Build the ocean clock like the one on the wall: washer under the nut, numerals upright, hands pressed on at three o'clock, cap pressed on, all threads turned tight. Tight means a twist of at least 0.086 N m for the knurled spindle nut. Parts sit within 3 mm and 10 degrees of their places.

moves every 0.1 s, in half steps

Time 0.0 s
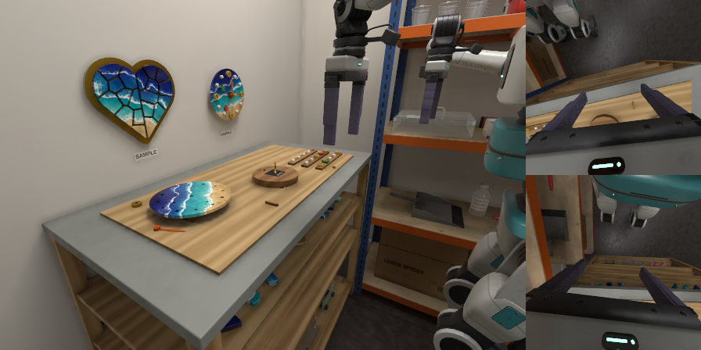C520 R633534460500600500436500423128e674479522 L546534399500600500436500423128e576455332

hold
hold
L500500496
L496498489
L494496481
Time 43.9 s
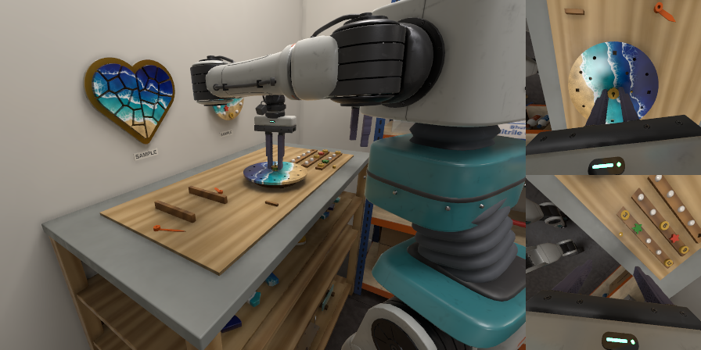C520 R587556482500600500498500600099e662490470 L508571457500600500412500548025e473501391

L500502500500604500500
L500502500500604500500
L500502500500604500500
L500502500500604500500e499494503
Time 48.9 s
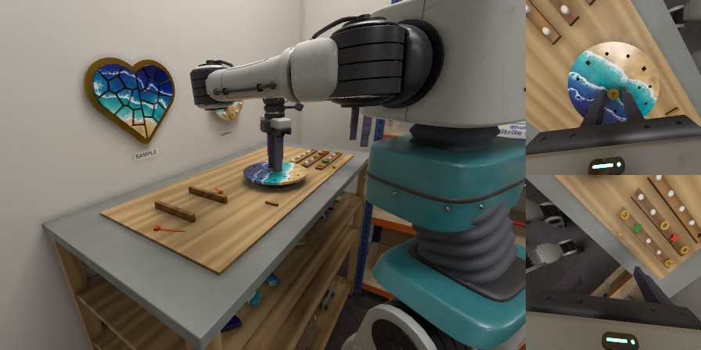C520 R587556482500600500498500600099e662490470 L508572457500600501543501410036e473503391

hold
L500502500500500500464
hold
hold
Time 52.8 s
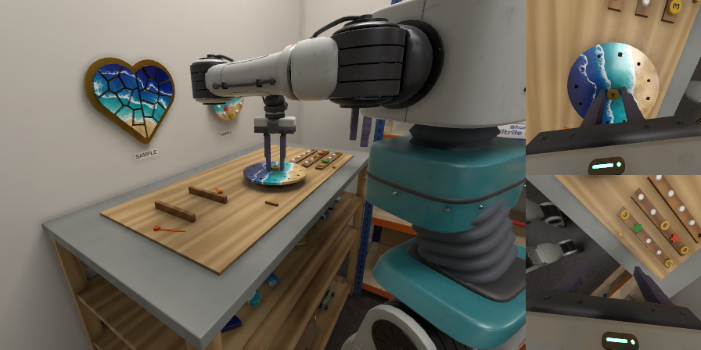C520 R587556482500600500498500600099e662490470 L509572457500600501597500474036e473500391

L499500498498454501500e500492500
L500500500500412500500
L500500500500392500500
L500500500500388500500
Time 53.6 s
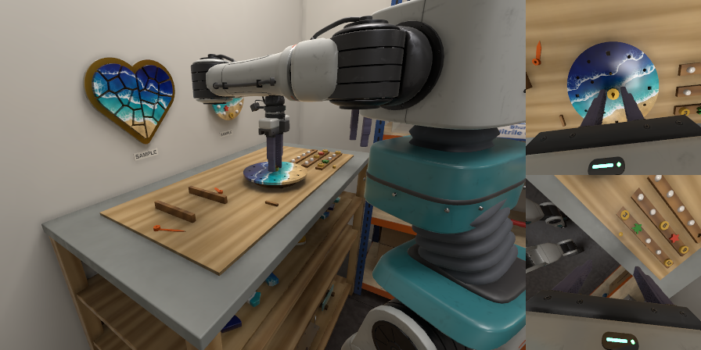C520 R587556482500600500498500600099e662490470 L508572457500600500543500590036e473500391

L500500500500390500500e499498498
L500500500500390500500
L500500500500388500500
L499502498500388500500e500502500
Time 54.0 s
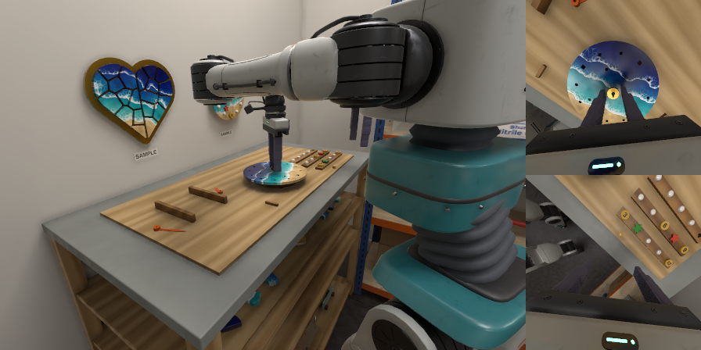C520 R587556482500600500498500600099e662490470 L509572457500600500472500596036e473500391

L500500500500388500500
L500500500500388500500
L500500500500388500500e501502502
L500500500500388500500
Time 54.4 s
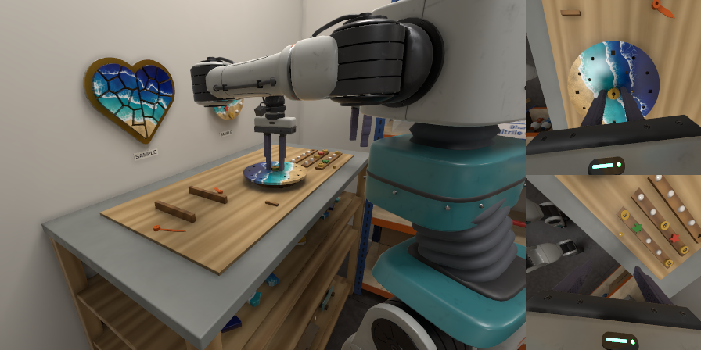C520 R587557482500600500498500600099e662490470 L508572457500600500406500534036e473501391

L500500500500388500500e501500502
L500500500500388500500
L500500500500390500500
L500500500500390500500e499498498
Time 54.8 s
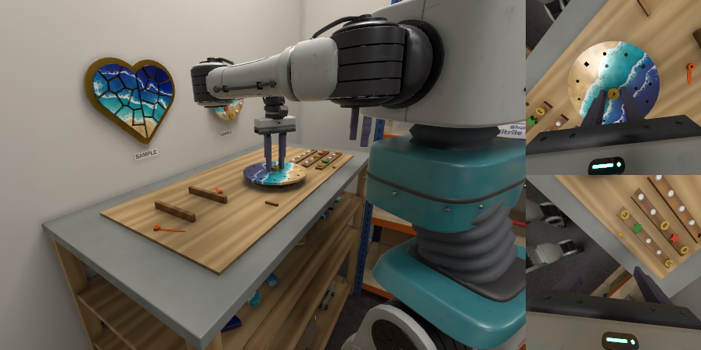C520 R587556482500600500498500600099e662490470 L508572457500600500412500453036e473502391

L500500500500388500500
L500498500502388499500
L500500500502388499500e500504500
L500500500500388500500
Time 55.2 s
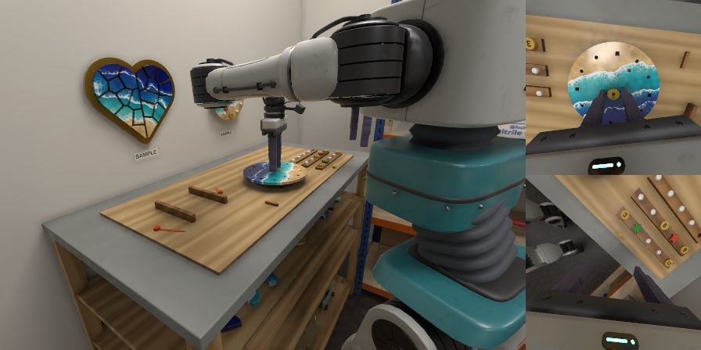C520 R587556482500600500498500600099e662490470 L508572457500600500476500403036e473502391

L500500500500388500500e500500500
L500502500500396500500
L500500500500436500500
L500500500500476500500
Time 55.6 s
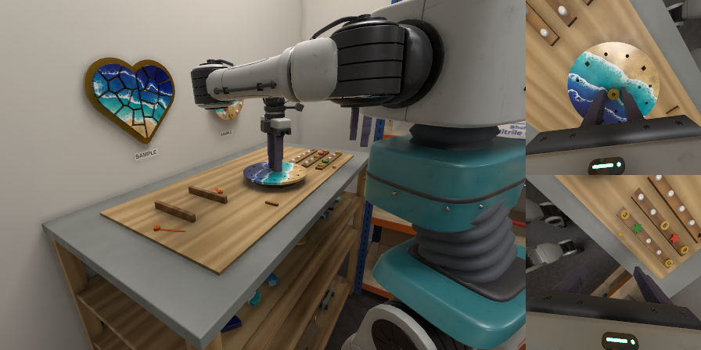C520 R587556482500600500498500600099e662490470 L508572457500600500544500410036e473502391

L500500500
L500500500500500500464
hold
hold
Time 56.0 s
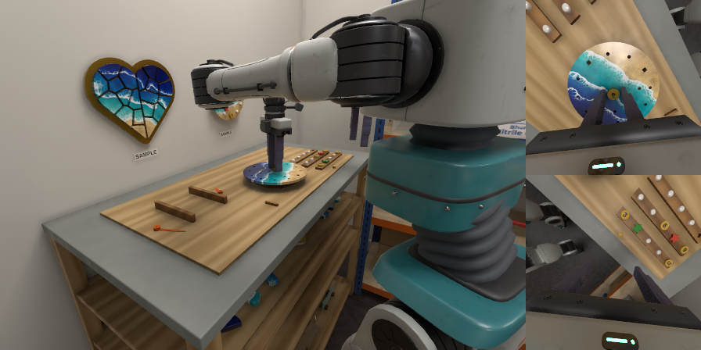C520 R587556482500600500498500600099e662490470 L508572457500600500546500411034e473502391

hold
hold
hold
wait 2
L500500500500548500500
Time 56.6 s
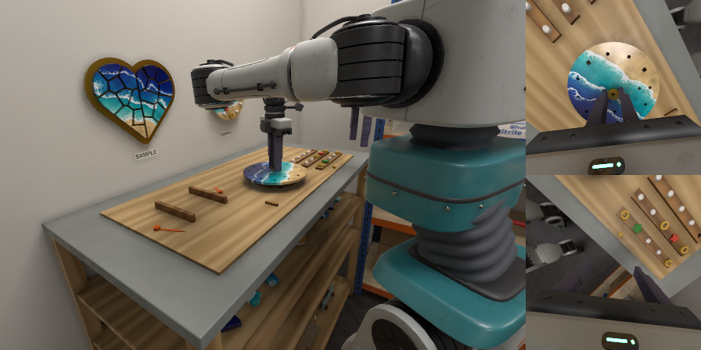C520 R587556482500600500498500600099e662490470 L508572457500600500545500411025e473502391

L500500500500594500500e500496500
L500500500500610500500
L500500500500610500500
L500500500500612500500e498494501
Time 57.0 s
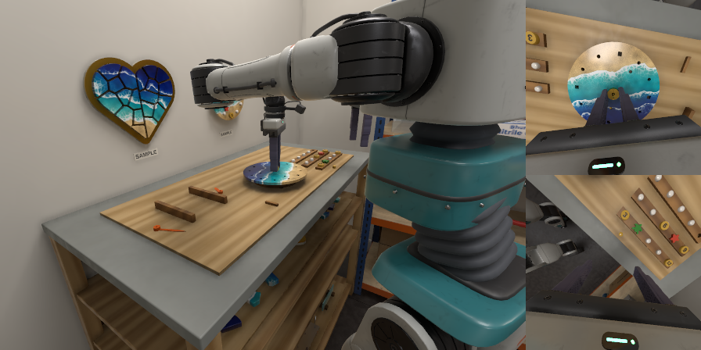C520 R587556482500600500498500600099e662490470 L508572457500600500472500404025e473502391

L500500500500612500500
L500500500500612500500
L500500500500612500500e500492500
L501500502500612500500
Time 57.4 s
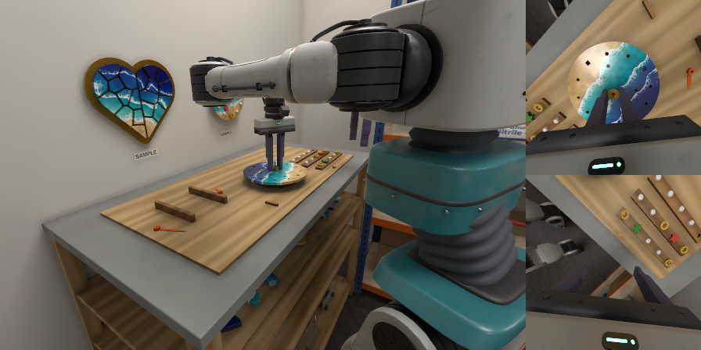C520 R587556482500600500498500600099e662491470 L508572457500600500410500457025e473501391

L501500502500612500500
L501500502500612500500
L501500502500612500500e501494502
L501500502500612500500
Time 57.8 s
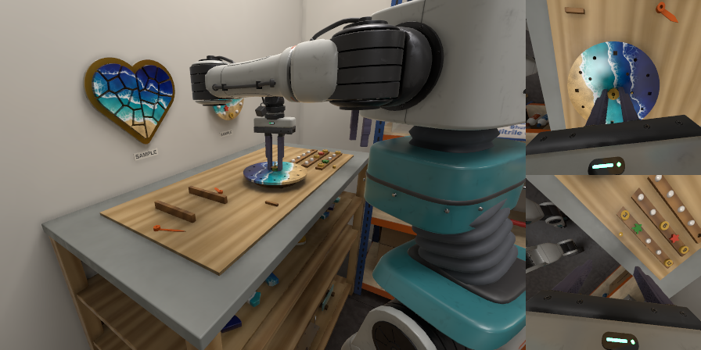C520 R587556482500600500498500600099e662490470 L508572457500600500412500548025e473500391

L501500502500610500500
L501500502500610500500
L501498502500612500500e500494500
L501498502500612500500
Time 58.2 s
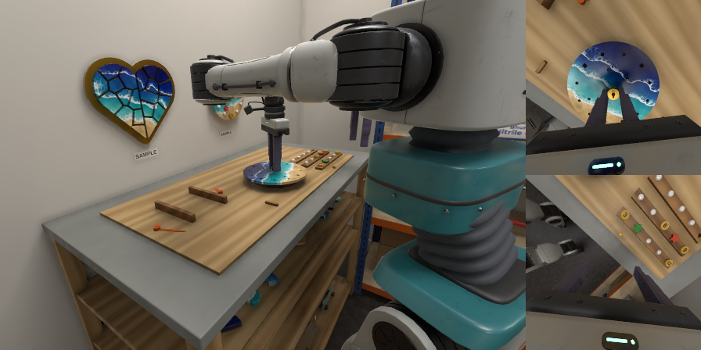C520 R587557482500600500498500600099e662491470 L508572457500600500476500597025e473500391

L503498501501612502500
L503498501500612500500
L503498501500612500500e499492498
L502498499502612499500
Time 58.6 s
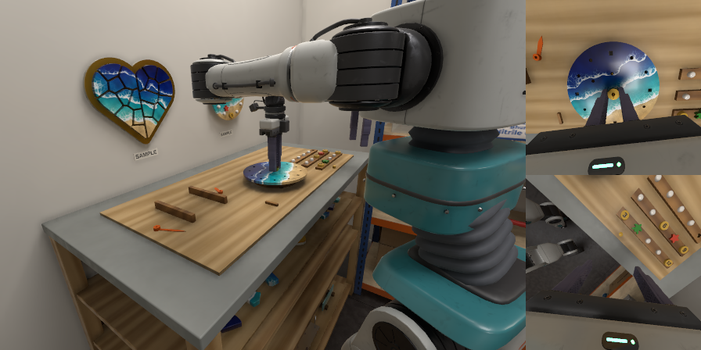C520 R587556482500600500498500600099e662491470 L508572457500600500547500588025e473500391

L502498499500612500500
L502498499500612500500
L502498499500612500500e500496500
L502498499500612500500
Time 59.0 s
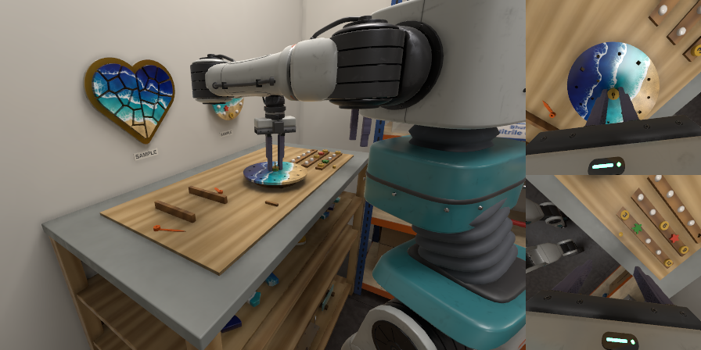C520 R587556482500600500498500600099e662490470 L508572457500600500599500513025e473500391

L500498500500604500511
L500498500500566500500
hold
hold
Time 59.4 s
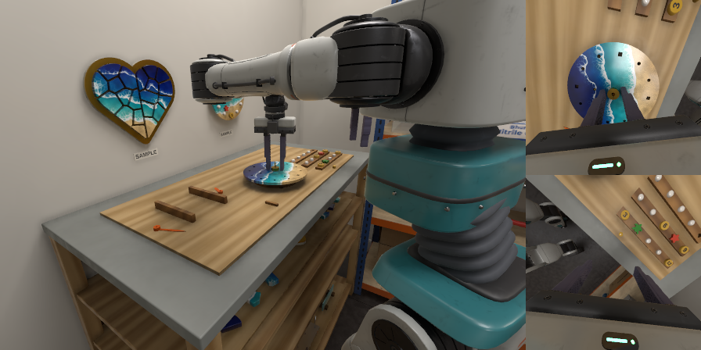C520 R587556482500600500498500600099e662490470 L509572457500600501597500474036e473500391

L500500500500492500500
L500500500500454500500e501496502
L500500500499412498500
L500500500500392500500
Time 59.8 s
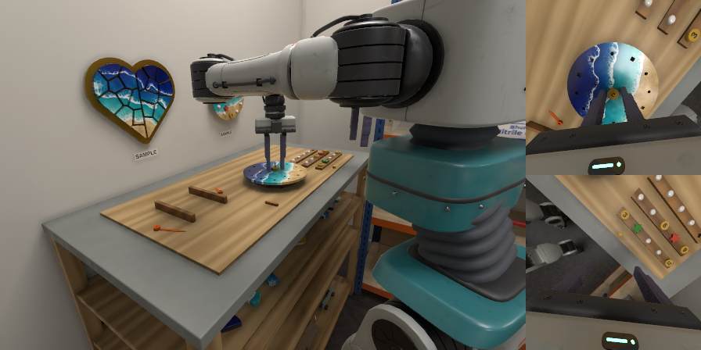C520 R587556482500600500498500600099e662490470 L509572457500600500600500507036e473500391

L499502498500388500500e501500502
L500502500500388500500
L500500500500388500500
L500500500500388500500e501502502
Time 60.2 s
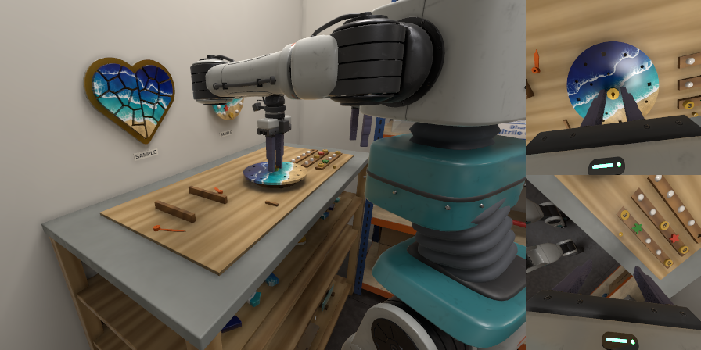C520 R587556482500600500498500600099e662490470 L508572457500600500561500579036e473500391

L500500500500388500500
L500500500500388500500e501498502
L499500498500388500500
L500500500500388500500
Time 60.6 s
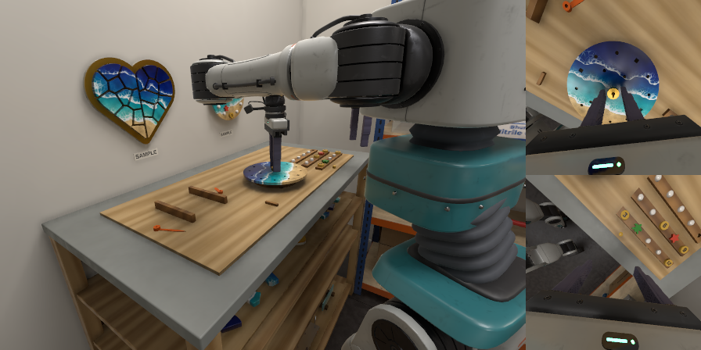C520 R587556482500600500498500600099e662490470 L508572457500600500482500598036e473500391

L500500500500388500500e500500500
L500500500500390500500
L500498500500390500500
L500500500500388500500e499498498
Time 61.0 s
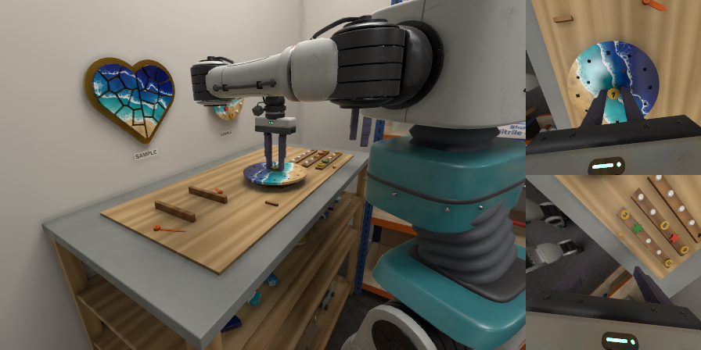C520 R587556482500600500498500600099e662490470 L508572457500600500410500544036e473501391

L500500500500388500500
L500500500500388500500
L500500500500388500500
L500500500500388500500e498498497
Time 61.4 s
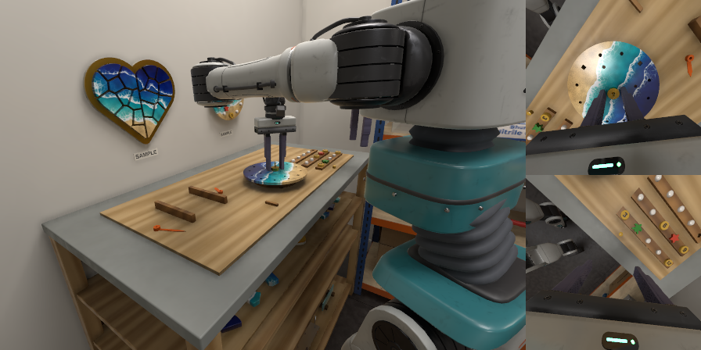C520 R587556482500600500498500600099e662490470 L508572457499600500404499472036e473501391

L500500500502388499500
L500500500502388499500
L500500500499390498500
L500500500499390498500e499498498
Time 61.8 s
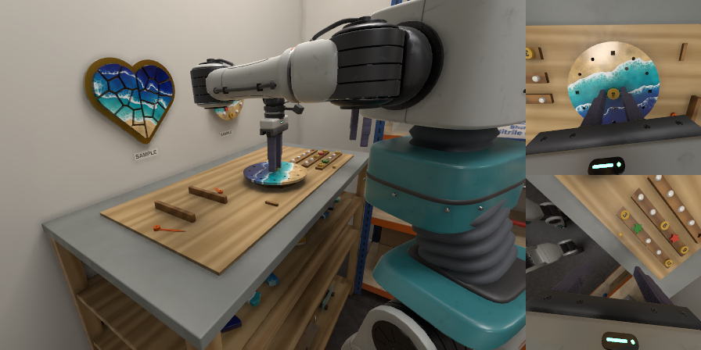C520 R587556482500600500498500600099e662490470 L508572457500600500466500406036e473502391

L500500500500388500500
L500500500500388500500
L500502500500396500500
L500500500500434500500
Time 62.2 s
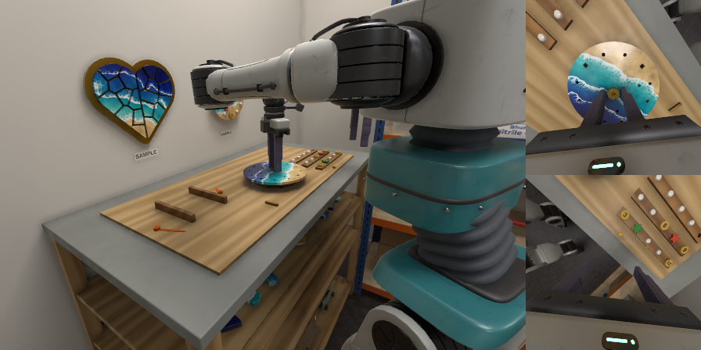C520 R587556482500600500498500600099e662490470 L508572457500600500541500409036e473502391

hold
hold
L500500500500500500464
hold
hold
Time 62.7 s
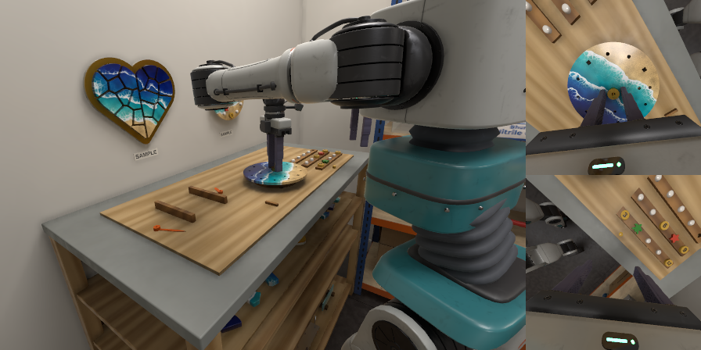C520 R587556482500600500498500600099e662490470 L508572457500600500545500411033e473503391

hold
hold
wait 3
L500500500500546500500e500494500
L500500500500594500500
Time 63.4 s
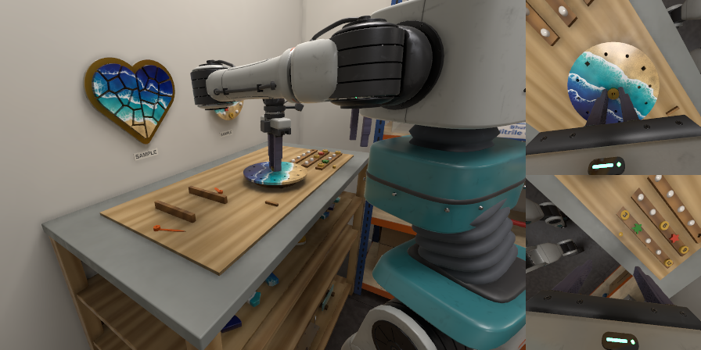C520 R587556482500600500498500600099e662490470 L508572457500600500542500409025e473502391

L500500500500610500500
L500500500500610500500e501496502
L500500500500612500500
L500500500500612500500
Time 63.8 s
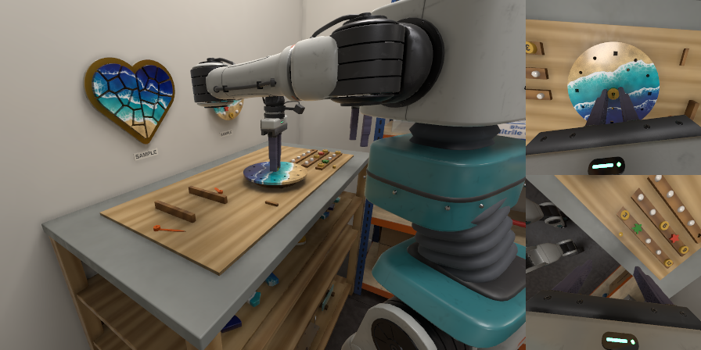C520 R587556482500600500498500600099e662490470 L508572457500600500462500407025e473502391

L500500500500612500500e501496502
L500500500500612500500
L500500500500612500500
L501500502500612500500e500496500
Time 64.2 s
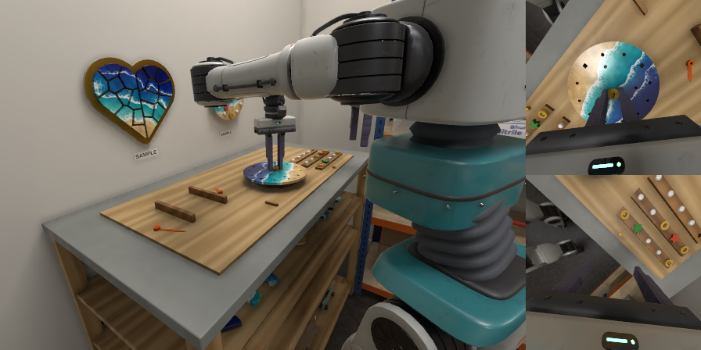C520 R587556482500600500498500600099e662490470 L508572457500600500406500466025e473501391

L501500502500612500500
L501500502500612500500
L501500502500612500500
L501500502500612500500e501496502
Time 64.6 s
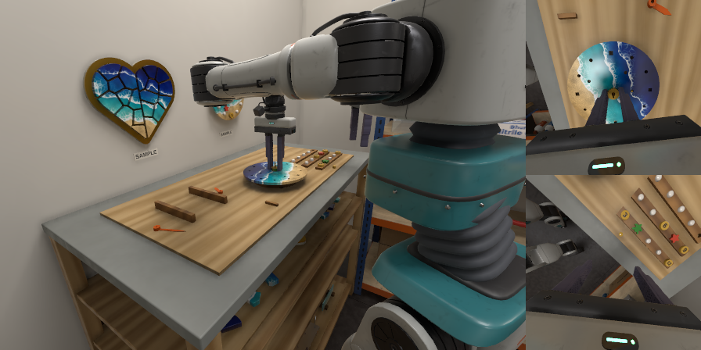C520 R587556482500600500498500600099e662490470 L508572457500600500418500557025e473501391

L501500502500612500500
L501500502500612500500
L501500502500610500500e501496502
L501500502500610500500
